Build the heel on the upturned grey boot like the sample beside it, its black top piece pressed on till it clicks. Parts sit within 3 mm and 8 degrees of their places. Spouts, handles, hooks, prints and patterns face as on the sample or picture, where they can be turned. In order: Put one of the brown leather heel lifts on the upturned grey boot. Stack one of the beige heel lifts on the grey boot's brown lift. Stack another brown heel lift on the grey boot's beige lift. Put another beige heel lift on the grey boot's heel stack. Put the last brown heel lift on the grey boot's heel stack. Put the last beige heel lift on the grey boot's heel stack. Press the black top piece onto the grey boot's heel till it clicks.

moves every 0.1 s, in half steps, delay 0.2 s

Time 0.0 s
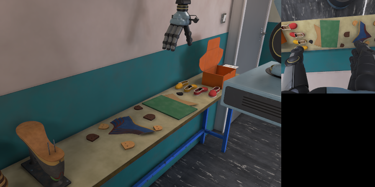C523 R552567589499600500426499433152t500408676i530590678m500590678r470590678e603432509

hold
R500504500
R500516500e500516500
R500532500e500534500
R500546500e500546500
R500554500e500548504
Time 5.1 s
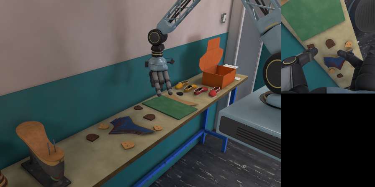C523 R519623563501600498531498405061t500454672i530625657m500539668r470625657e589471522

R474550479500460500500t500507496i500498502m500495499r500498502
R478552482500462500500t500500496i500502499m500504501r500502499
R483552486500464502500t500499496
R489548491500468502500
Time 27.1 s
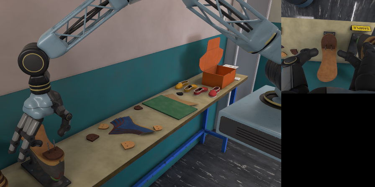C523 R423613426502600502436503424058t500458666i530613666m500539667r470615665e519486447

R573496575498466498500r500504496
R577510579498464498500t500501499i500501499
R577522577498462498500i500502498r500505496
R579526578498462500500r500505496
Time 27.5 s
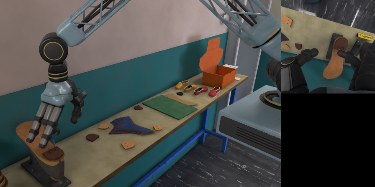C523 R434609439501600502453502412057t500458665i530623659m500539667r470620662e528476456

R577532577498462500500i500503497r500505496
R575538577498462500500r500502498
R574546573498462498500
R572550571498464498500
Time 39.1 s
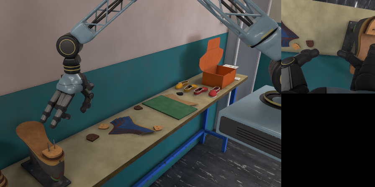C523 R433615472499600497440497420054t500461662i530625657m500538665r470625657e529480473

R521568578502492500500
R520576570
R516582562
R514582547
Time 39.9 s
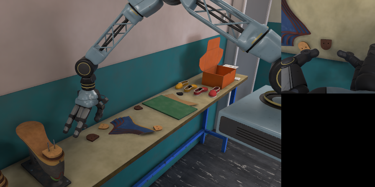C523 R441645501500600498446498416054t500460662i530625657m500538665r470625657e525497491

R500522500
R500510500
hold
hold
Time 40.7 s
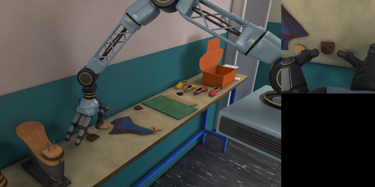C523 R441654502499600499446498416054t500460662i530625657m500538665r470625657e522503492

R500530498
R500528498
R500522500
R500514500
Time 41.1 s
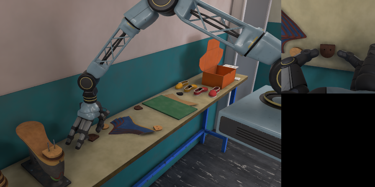C523 R441660502499600499446498416054t500460662i530625657m500538665r470625657e520506492

R500506500
R500502500
hold
hold
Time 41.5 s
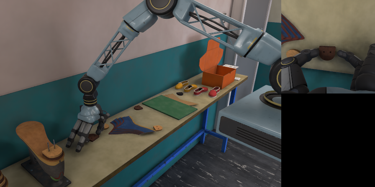C523 R441663502499600499446498416054t500460662i530625657m500538665r470625657e519508493

hold
R500504500t500503496m500497495
R500506500t500505496m500495495
R500506500t500504496
Rm500496498
Rm500496499
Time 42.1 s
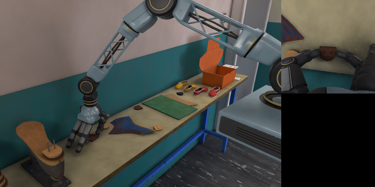C523 R441664502499600499446498416047t500464659i530625657m500534661r470625657e519509493

Rt500501500m500495500
Rt500498503m500499500
Rt500500502i500498502m500497499r500498502
Rt500502501i500495504m500496498r500493506
R502500500t500503498i500494505m500495498
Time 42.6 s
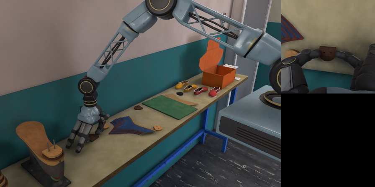C523 R441664502499600499446498416044t500464658i530625657m500531660r470625657e519509493

R502488500t500503498i500495504m500496499r500493506
R500476500500502500500i500493505r500494505
R500460498500508500500t500503498i500493505m500496499r500495504
R500450496500516500500i500492505m500495498
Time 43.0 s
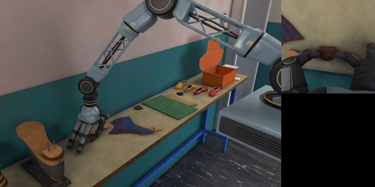C523 R441663502499600499446498416042t500464658i530619662m500530659r470618662e519508493

R501446492500530500500t500504498i500492505m500494498
R503446488500546500500i500492505m500493498r500497502
R504446478500556500500t500505498i500493504r500495503
R503442470500560500500i500493504m500491497r500494504
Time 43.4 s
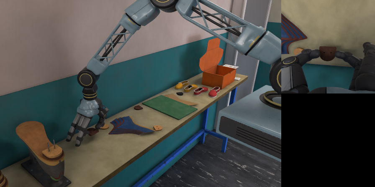C523 R441653501499600499436498423042t500465658i530611667m500530660r470614666e521501490

R503444464500562500500t500506498i500493504r500493504
R502446460500564500500i500493504r500492504
R502452454500564498500i500493504r500493504
R500454452500562498500r500493504
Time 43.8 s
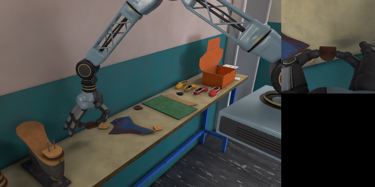C523 R442642495498600499410498457042t500465658i530602672m500530660r470608670e523491480

R501458448500562498500r500493503
R501458448500562500500
R499460446500562500500
R497462445500564500500i500499500r500498501
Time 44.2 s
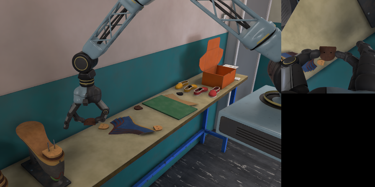C523 R442632485499600500400499503042t500465658i530596676m500530660r470599675e524483466

R495466443500564500500
R495466443500562500500
R493468443500562500500e503488426
R489470443500562500500e501492426
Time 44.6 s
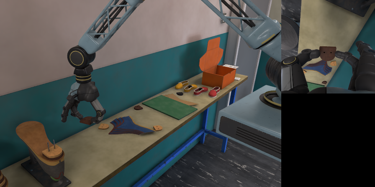C523 R442624473499600500412499548042t500465658i530595676m500530660r470595676e526478453

R488472439500562498500e502496434
R485472440500564500500
R485474440500564500500
R483476440500562500500
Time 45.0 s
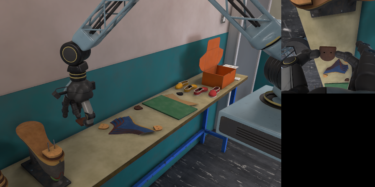C523 R440618461500600500443500582042t500465658i530595676m500530660r470594676e527475438

R481480440500562500500
R477480442500562500500
R475482443500564500500
R471484443500564500500
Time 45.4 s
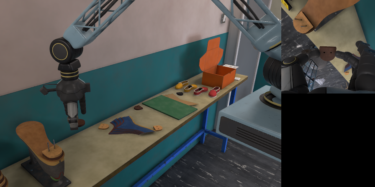C523 R436613448500600500486500599042t500465658i530595676m500530660r470594676e527476426

R469488445502562502500
R467490447502560502500
R468496453500554502500
R469500463500546500500
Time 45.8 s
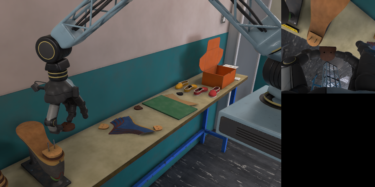C523 R431609436500600500532500595042t500465658i530595676m500530660r470594676e526479414

R475508472500534500500
R476514476500522502500
R485520487500512502500
R494518495
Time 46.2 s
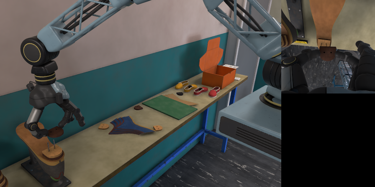C523 R424610428501600500562499578042t500465658i530595676m500530660r470594676e524486407

R500510500
hold
hold
hold
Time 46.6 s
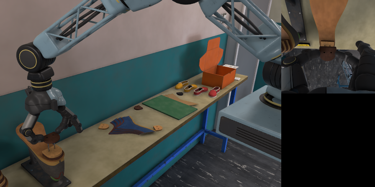C523 R422613426500600500566500575042t500465658i530595676m500530660r470594676e522489405

hold
R500502498
R498504498
R498508498498500500500
R500508500
R502510500
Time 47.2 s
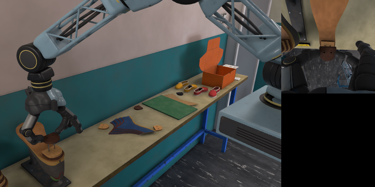C523 R422613425500600500566500575042t500465658i530595676m500530660r470594676e522489405

R502510500
R500510500
R500510502
R500510500
